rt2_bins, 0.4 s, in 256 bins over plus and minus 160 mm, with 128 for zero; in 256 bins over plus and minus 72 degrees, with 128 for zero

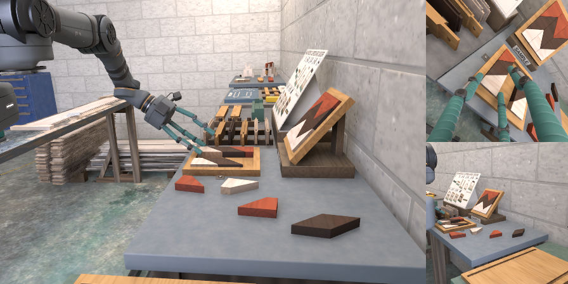R 587 410 51, 75 -29 -60, 55 -22 80, 70. Base. Camera 385 -559 338, 22 93 -28, 97 -25 -4

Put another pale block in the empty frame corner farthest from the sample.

0 128 128 135 129 129 127 115 128 128 128
